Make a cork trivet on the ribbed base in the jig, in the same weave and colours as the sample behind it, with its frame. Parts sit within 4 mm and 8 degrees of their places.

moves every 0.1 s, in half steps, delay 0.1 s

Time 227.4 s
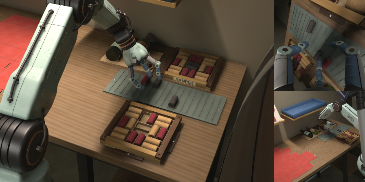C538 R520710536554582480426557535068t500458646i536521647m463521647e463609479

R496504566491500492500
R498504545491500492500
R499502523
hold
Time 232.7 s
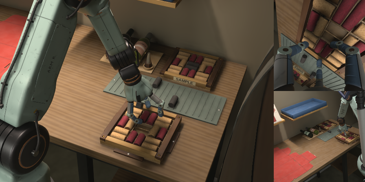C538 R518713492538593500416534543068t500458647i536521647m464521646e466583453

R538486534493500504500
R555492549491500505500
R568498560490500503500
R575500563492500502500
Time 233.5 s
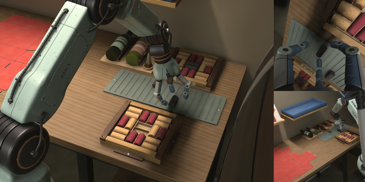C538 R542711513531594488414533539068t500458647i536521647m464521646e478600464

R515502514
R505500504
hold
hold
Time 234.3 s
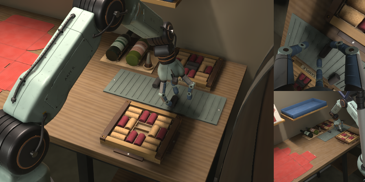C538 R545716516531594487414534538064t500461647i534520647m465520646e482607468

R499510498t500503500i497498500m504498500
R500504500500500500500t500504499i495497499m505497499
Rt500501500i498499500m502499500
Rt500504499i494497498m505497499
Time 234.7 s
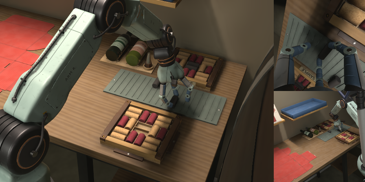C538 R545717516532594486414534538055t500465646i531517647m468518646e482608469

Rt500499500i499500500m501500500
R500498500500502500500m502500500
R499486498500512500500i499501501
R498474497500524500500i499501500
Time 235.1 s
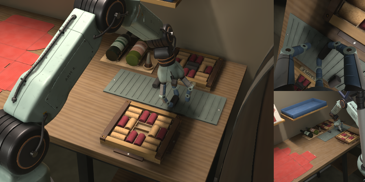C538 R545717515531594485415534540055t500465646i531517647m468517646e482608469

R494470494500532500500i498501500
R491472489500538500500m503500501
R485478481500538500500
R475488473500538500500m503500500
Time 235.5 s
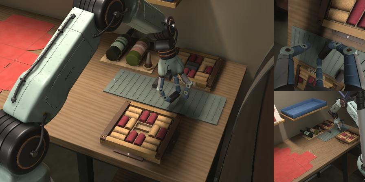C538 R543710513527594478428534560056t500465646i531518647m469518647e482607468

R469494465498538501500
R468496463498538501500i497499499
R467500461500538500500
R465500462501538502500m503499499
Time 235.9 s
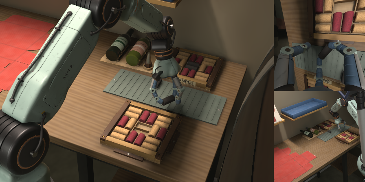C538 R536709505519594471448535578055t500465646i531518647m469518647e480604466

R465500462501536502500
R466500464498536501500
R466500464498538501500i497499499
R466500464500538500500i496499499m504500499
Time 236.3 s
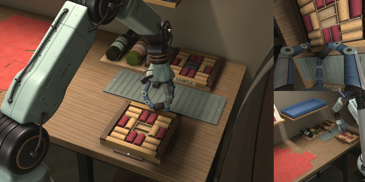C538 R529709497510594467472534590055t500465646i531518647m469517647e479599464

R468498463500538500500
R466500464501538502500
R466500464501538502500
R466502464498538501500
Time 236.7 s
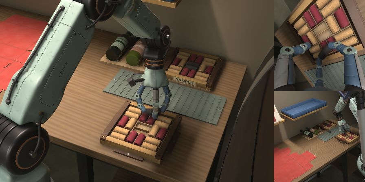C538 R521709488500594466500534594055t500465646i531517646m469518647e478595460

R468500468498538501500
R473502472500536500500
R479502480501536502500i495500500m504499499
R483502487501536502500
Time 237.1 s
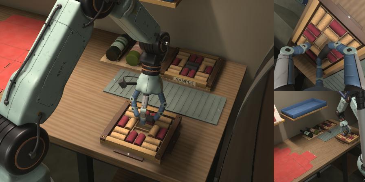C538 R514710481491594467526534590055t500465646i531517646m469518647e477591456

R493502495500522500500
hold
R500500500i495499499
hold
R500502500i495499498
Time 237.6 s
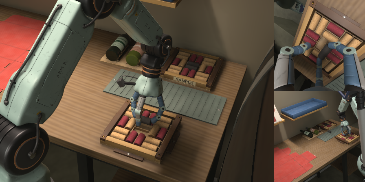C538 R512710480486594469538534586055t500465646i531518647m469517647e478591455

R500512500498498501500m504500498
R500520500
R500518500500498500500m505500499
R500512500t500493500i501503499m499503499
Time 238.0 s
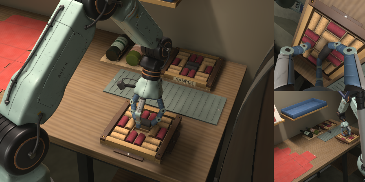C538 R512713480486594468537535586055t500465646i530518646m469518646e479592456

Ri503504500m498504500
R500504500i503504500m497504500
R500502500i504502500m497502500
Rm497500501
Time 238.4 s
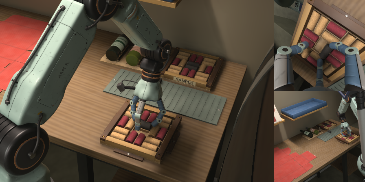C538 R512714480487594468537534586064t500458646i533521646m467521646e479593457

Ri503500501
hold
R500498500500498500500m499500500
R500494500497488502500
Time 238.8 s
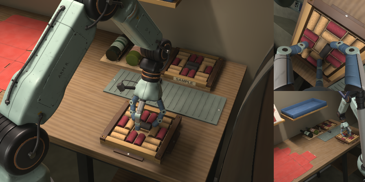C538 R512714480487594468537534586067t500458646i536521647m464521647e479593457

R503490501495476503500
R505486509494468501500
R508484518492464502500
R511488535491462500500
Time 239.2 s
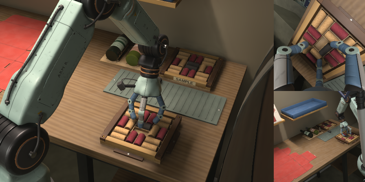C538 R513711481492592463519538590068t500458646i536521647m464521646e478593458

R514494549491462500500
R516498560491462500500
R518500568491462500500
R519500570492464498500
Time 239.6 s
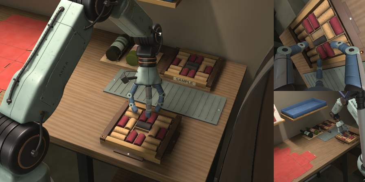C538 R517710493503589456492545589068t500458646i536521647m464521646e476598465

R518500568494464497500
R518500568494462497500
R519500570494462497500
R519500570493462495500
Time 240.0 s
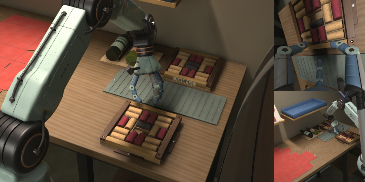C538 R521709508518587453469550581068t500458646i536521647m464521646e474607473

R516500569493462495500
R516500569493462495500
R518500568494464494500
R516502569494464494500
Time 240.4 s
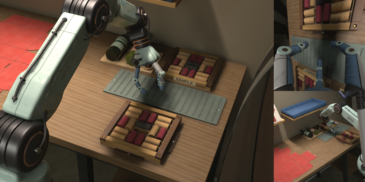C538 R525709524534583456449556565068t500458646i536521647m464521646e472617480

R515502567494462494500
R515504563496462493500
R513504555496462493500
R507506542496462493500
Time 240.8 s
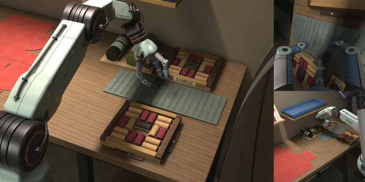C538 R529710538549580464435561547068t500458646i536521647m464521646e469627486

R507504528498464492500
R503502514499478494500
hold
hold
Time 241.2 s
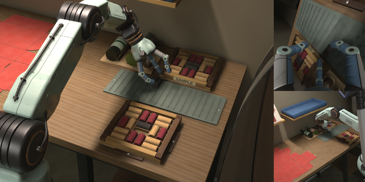C538 R530710544559577474430564531068t500458646i536521647m464521646e466627487

hold
R502516499
R504528500t500504500i495497499m504497500
R504526500
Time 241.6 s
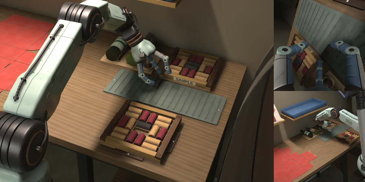C538 R530713544559577473430564531068t500458646i536521647m464521646e466627487

R502518499t500504501
R500510500t500504500i497498500m504498500
Ri496497499m504498499
Rt500507498i490494498m510494497
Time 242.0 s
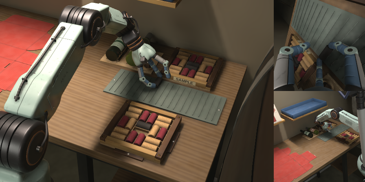C538 R530716544559577474430564531057t500463647i532518646m468518647e467630488

Rt500511497i484491495m516491495
Rt500511497i484492495m517491495
Rt500496502i500503501m500503501
Ri501505502
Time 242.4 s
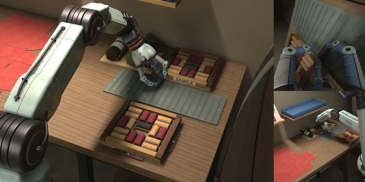C538 R530716544559577474430564531044t500474644i530512645m470512645e467630488

R500492500500506500500i501506501m499506501
R500480500500516500500i499505500m501505500
R500472496500526500500m501503500
R498470488500532500500
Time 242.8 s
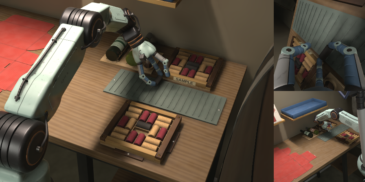C538 R530713544556577469433564537056t500466647i532519647m468519647e467632488

R492474474500534500500i498500500m502500500
R488482459500534500500
R485490444501536502500i498498500m502499500
R482494436505536504500i498498499
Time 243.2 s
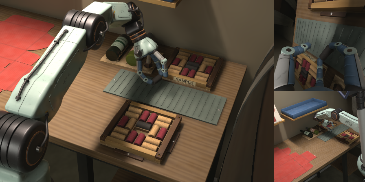C538 R528708536546577456445564553057t500465647i531520647m469520647e469633488

R483498434506534506500i497498499m503498500
R482500432507534508500i497498499
R482500432508536507500m503498499
R482500432507536505500i497498499m503498499
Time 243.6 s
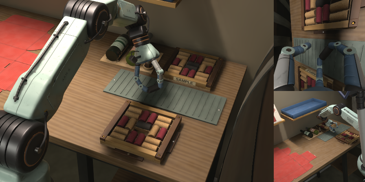C538 R524708521530581450458559569056t500465647i531518647m469519647e471622483

R481500430509534504500
R482500432509534504500
R481498430509536504500m503499499
R481500433509534504500
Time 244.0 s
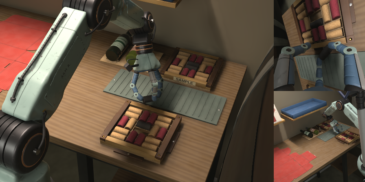C538 R520708506515585450478552582055t500465647i531517646m469517647e474610475

R480500431511534503500m504499499
R480500431510534501500i496499500
R481500433510534501500
R481500433510536501500
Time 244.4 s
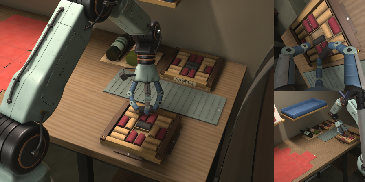C538 R515709491501589455499545589054t500465647i531517647m469517647e475599466

R480502436509536500500
R481502442509534500500
R484502452508534498500i496500499m504500499
R489502465510534497500
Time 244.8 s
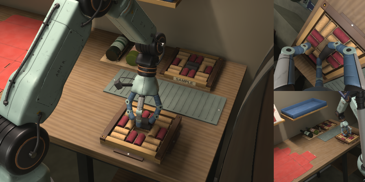C538 R511709477490592463524538589054t500465647i531517647m469517647e476591456

R493502479508526498500
Ri495500499
R500500500500502500500
Rm505500500
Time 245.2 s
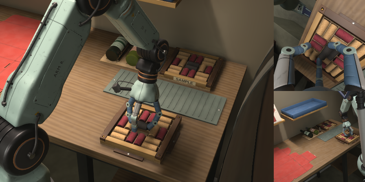C538 R509710473486594469538534586054t500465647i531517647m469517646e476587452

hold
hold
hold
R500512500500502500500m505499499
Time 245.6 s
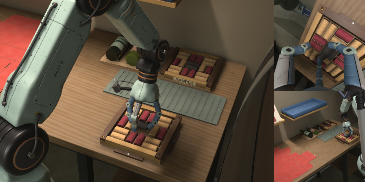C538 R509710473486594469538534586055t500465647i531518647m469518647e476587452

R500522500
R500520500500502500500
R500514500t500494500i500502499m501502499
R500508500t500493500i502503499m498503499
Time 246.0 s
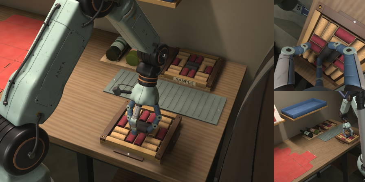C538 R509713474486594469539534585055t500465647i531518647m469518647e477589453

Ri503504499m497504499
Ri503503499m497503499
R500500500i503501500m497501500
Ri503500501m497500501
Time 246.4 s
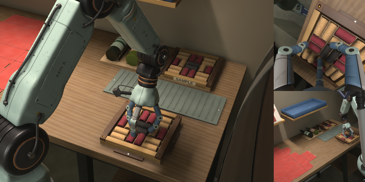C538 R509714474486594469539534585066t500459647i534522646m466522646e478590454

hold
R500498500
R500486500
R498468497t500494500i505502500m495502500
R492448482t500487500i511506500m489506500
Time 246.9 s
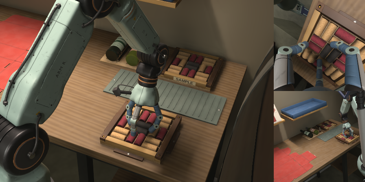C538 R509713474486594469539534585067t500459647i536521647m464521647e477589453

R483432466
R479422454
R477418451
R479424454
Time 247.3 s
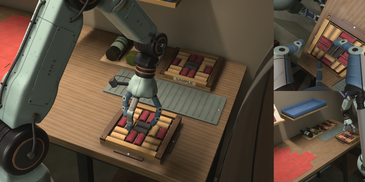C538 R506699467486594470539533586090t500446647i546527647m454527647e470579444

R483436461
R488454475
R493470483
R496486493
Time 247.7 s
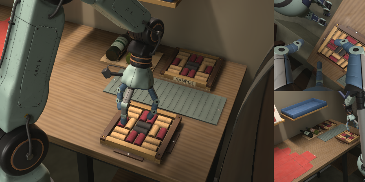C538 R503685459486594470539533586092t500446647i547527647m453527647e461571433

R499496498
hold
hold
hold
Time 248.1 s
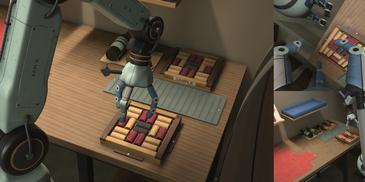C538 R502683458486594469539534586092t500446647i547527647m453527647e460571432

hold
hold
hold
hold
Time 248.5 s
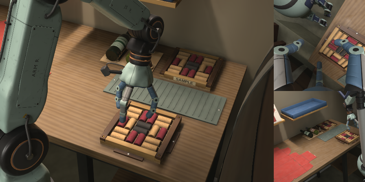C538 R502683458486594469539534586092t500446647i547527647m453527647e460571432

hold
hold
hold
hold
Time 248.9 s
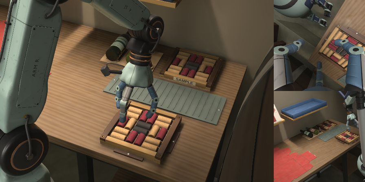C538 R502683458486594469539534586092t500446647i547527647m453527647e460571432

done
